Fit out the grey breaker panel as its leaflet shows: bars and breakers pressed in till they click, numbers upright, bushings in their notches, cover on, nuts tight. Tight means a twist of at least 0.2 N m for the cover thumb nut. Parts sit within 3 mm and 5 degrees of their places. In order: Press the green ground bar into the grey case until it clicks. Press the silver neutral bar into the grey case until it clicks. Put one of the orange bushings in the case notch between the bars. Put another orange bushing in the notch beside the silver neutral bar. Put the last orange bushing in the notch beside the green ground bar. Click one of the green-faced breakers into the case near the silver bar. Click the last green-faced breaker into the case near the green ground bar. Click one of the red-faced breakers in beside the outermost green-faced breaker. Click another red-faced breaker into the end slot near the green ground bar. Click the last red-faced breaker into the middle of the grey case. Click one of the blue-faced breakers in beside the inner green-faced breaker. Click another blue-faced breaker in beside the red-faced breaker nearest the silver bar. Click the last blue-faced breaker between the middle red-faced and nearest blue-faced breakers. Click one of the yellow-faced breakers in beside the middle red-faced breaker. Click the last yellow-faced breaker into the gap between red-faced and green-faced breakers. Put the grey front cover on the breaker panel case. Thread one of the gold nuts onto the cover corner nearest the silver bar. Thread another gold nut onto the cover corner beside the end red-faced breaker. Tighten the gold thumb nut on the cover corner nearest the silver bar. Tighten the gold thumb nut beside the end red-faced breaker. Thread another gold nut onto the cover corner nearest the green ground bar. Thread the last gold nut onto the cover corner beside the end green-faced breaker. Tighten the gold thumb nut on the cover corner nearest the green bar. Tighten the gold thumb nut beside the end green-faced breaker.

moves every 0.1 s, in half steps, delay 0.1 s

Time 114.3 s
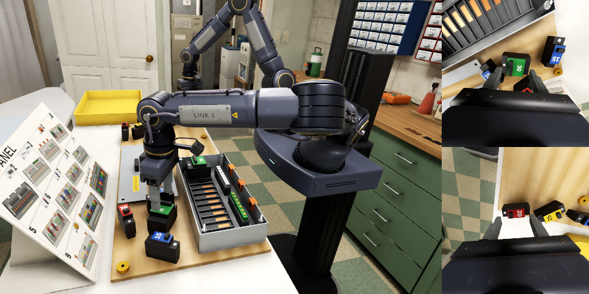C527 R468608565500600500416500445060e520494546 L469608389500600500477500403060e544537368

hold
hold
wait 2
R502500498500498500500
hold
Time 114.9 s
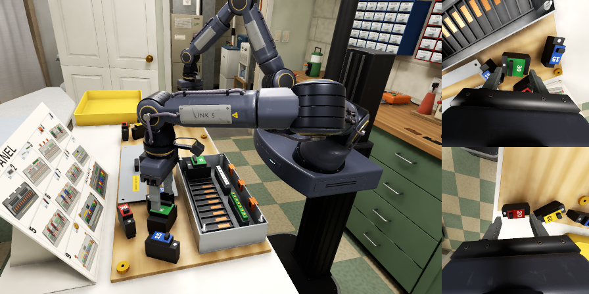C527 R468608565500600500416500445060e520493545 L469608389500600500477500403060e544537368

hold
hold
L500516500
L498534500500502500500
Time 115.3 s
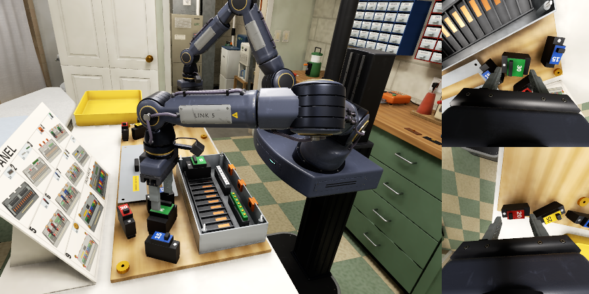C527 R468608565500600500417500444060e520494545 L469608389500600500477500403060e544537368

L498542502
L500536502
L504522501
hold
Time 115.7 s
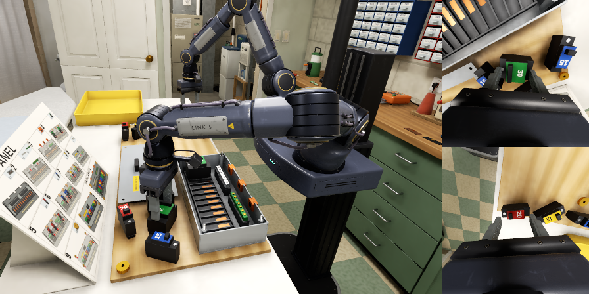C527 R468608565500600500417500444060e520494545 L468616389500600500476500403060e542540368

L502498500
L502498500500500500460
L502498500500500500460
L502498500500500500460
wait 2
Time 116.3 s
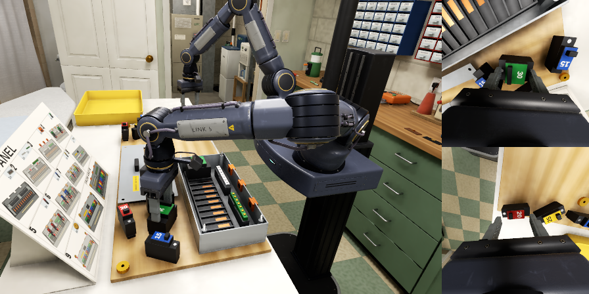C527 R468608565500600500417500444060e520494545 L468617388500600500476500403056e542541368

L502498502500500500460
L502498502500500500490
L502498502500500500490
L502498502500500500490
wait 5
L502468500e504494499
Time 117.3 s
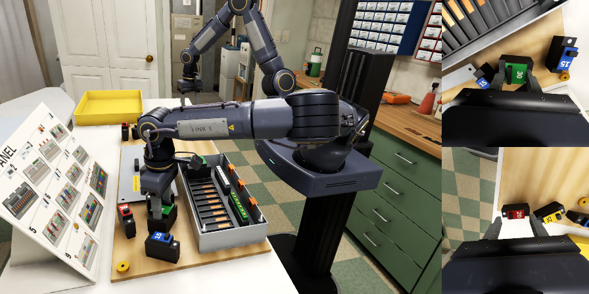C527 R468608565500600500417500444060e520494545 L468617389500600500476500403043e542541368

L502438500
L500416500
L502412502500496502500
L515418504500476500500
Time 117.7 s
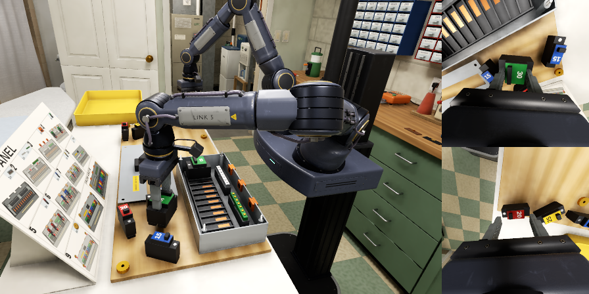C527 R468608565500600500417500444060e520493545 L468606389500600500476500403043e543536369

L530434508500454500500e525460504
L538454510500436500500e531464501
L542472510500428500500e533464501
L542484510500426500500e533466503
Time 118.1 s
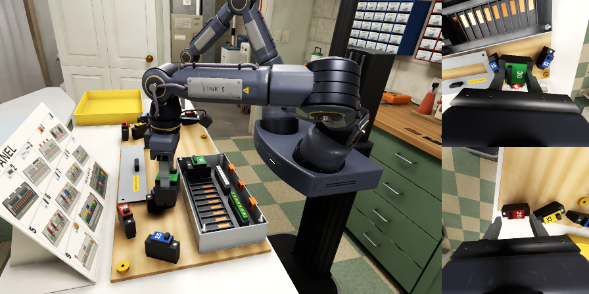C527 R468608565500600500417500444060e520493545 L473592390500600500506500400043e549527370

L542488510500424500500
L544492509502424500500
L544496511502426500500
L544498511500424500500e532468509
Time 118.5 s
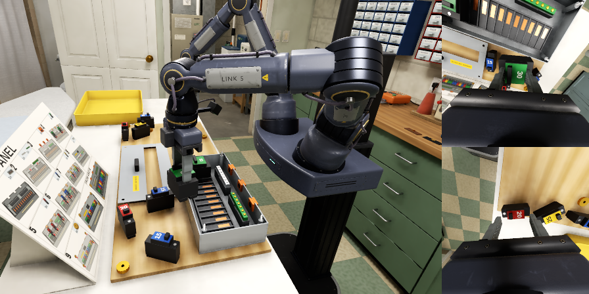C527 R468608565500600500417500444060e520493545 L482590392500600500557500418043e557519371

L544500509500424500500e530470510
L544504509500422500500e530470514
L542510512502424500500e527472516
L542518512500426500500e524474514
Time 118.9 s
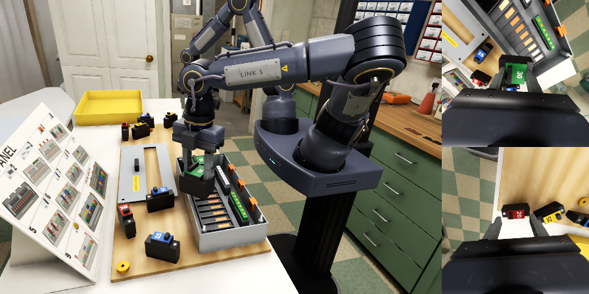C527 R468608565500600500417500444060e520493545 L491591394500600500592500461043e564512373

L544528509500426500500
L540546508500434500500
L531558507502446500500
L519560507502466500500
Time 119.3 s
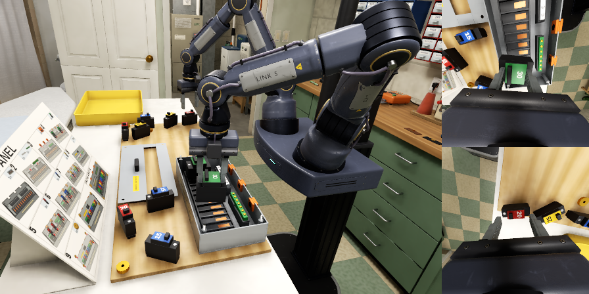C527 R468608565500600500417500444060e520493545 L499598395500600500599500513043e568507376

L510554502500484500500
L504534501e486518488
L502514500500498500500
L502502500
